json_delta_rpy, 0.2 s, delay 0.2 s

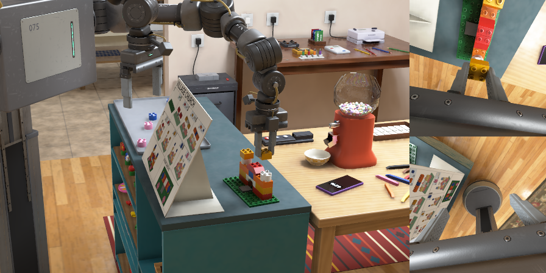R 456 -38 363, 0 0 -100, 0 -100 0, 110. L 643 284 147, 0 0 -100, 61 79 0, 30. Base. Camera 1295 -1184 803, -47 81 -36, 86 51 2

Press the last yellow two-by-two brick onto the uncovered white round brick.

{"left": {"position": {"x": 0.6, "y": -0.7, "z": -12.3}, "rotation": {"roll": 0.0, "pitch": 0.1, "yaw": -0.5}, "grip": 0.00}}
